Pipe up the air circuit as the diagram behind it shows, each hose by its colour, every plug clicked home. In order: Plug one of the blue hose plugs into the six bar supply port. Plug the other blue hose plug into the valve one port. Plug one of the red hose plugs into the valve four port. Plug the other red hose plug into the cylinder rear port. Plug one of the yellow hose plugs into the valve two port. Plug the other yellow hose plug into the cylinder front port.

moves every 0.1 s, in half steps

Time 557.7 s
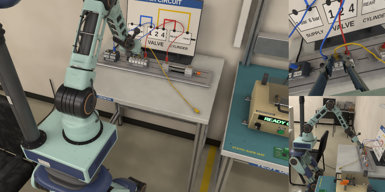C541 R493702583523571567594500467027e464584484

R499476472
R506460452496498499500
R518456436483494500500
R531462428472490501521
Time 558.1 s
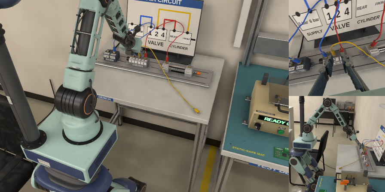C541 R495695573523574563595498469027e462577475

R540468427467490500500
R547474428466488499500
R550478430463488500500
R556484429463488500500
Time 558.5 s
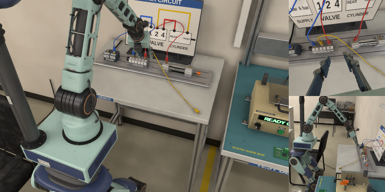C541 R504689557518588545597491479048e460572466

R553488432463488500500
R559492432464488498500
R561494433464488498500
R561498433463488500500
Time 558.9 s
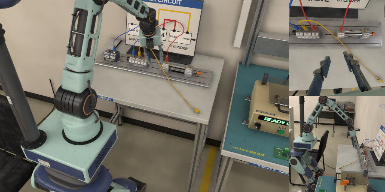C541 R516687542516596522599486491048e463573466

R559500434463488500500
R562504434464488498500
R561504436464488498500
R562508437464488498500
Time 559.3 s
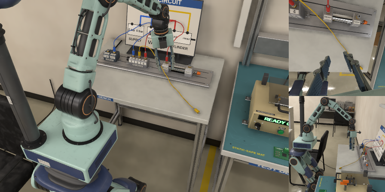C541 R529687528515599497599485504048e468577471

R561512438464486498500
R561514438464486498500
R561518438464488498500
R562522441464488498500
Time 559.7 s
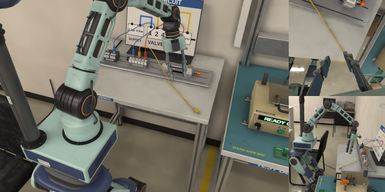C541 R542690514517595473598488517048e475584478

R560528443464488498500
R559532442465488496500
R558540443465488496500
R554548448467486498500
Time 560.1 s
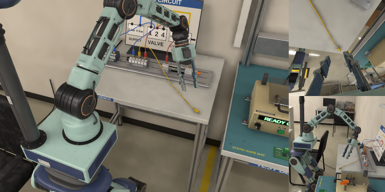C541 R555697501521585451596493528048e482596487

R548558456466486499500
R539564464470488497500
R524564478478492496500
R513552490490496497500
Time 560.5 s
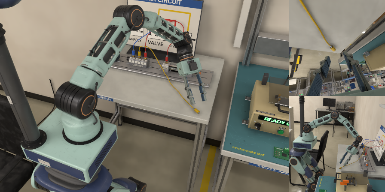C541 R564710494525572435593500536048e488611495

R504528498496498499500
hold
hold
hold
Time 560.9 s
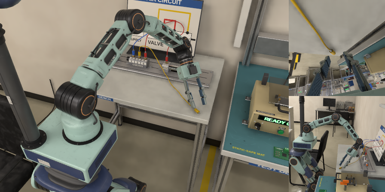C541 R564713493526570434593500537048e488614496

R496506492502490501486
R492510484502480501500
R489510482501478498500
R489512484501480498486
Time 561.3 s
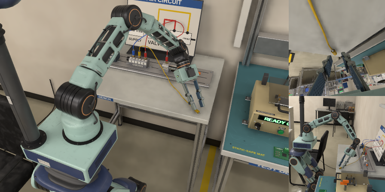C541 R563715491534571438588500547034e485609496

R494516491500486500500
R498520496500496500494
R501518498
R500514500
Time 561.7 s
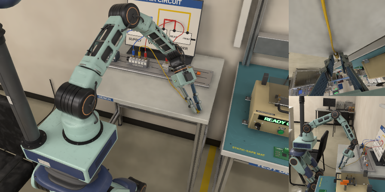C541 R562719489537571440585499552022e483609496

hold
hold
R500508500500500500490
R500508500500500500490
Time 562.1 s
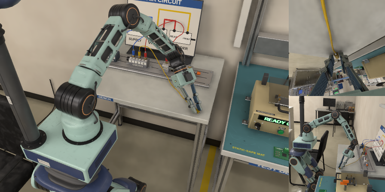C541 R562719489537570440585500552018e483609497

R502506501502500501482
R502506501
hold
hold
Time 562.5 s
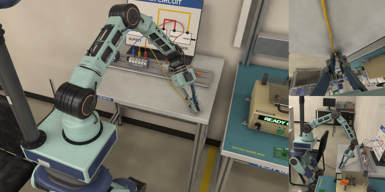C541 R562719489537571440585500552013e483609496

hold
hold
R495482514506502502500
R487456528513504502500
R485434534523510502500
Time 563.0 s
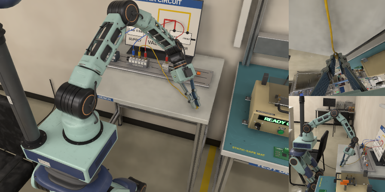C541 R560713493535575444586497550013e482605494

R484430538532514504500
R489430542534516505500
R491432546535516506500
R493434550535516506500
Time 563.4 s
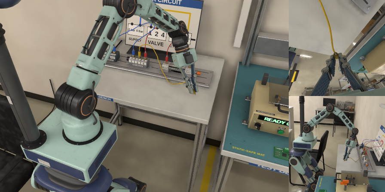C541 R558698502528588462592488538013e481591483

R494436551536516505500
R498440553536516505500
R500442557536516505500
R501442558536516505500
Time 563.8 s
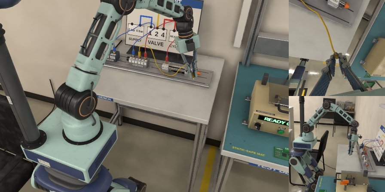C541 R557684514522596484596482523013e481584474

R501446558535516506500
R504448561536516505500
R505452564536514505500
R505454566536514505500
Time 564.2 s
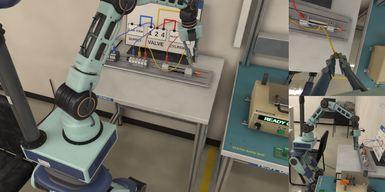C541 R558673527518598508598482507013e481581468

R508458566536516505500
R508462569538516503500
R507466570536516502500
R510474573535516504500e506502499
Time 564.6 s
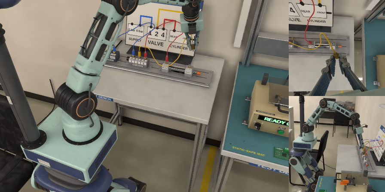C541 R560665543518593531598484490013e483580465

R511486576536514505500e510508503
R511504576536514505500
R511522571538516503500
R508550556538516503500
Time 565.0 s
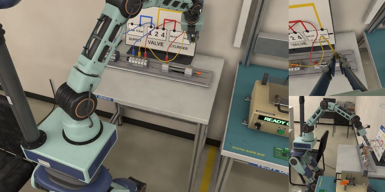C541 R562667559520582553597492476013e486582466

R505574536535516504500
R500590510528512503500
R494598491522510501500
R490586477512506501500
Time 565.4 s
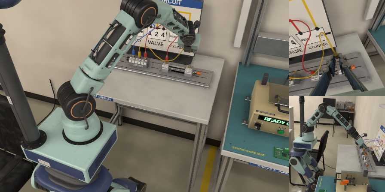C541 R562686561524571566594499466013e498587460

R488568473
R490538483
R496514495
hold
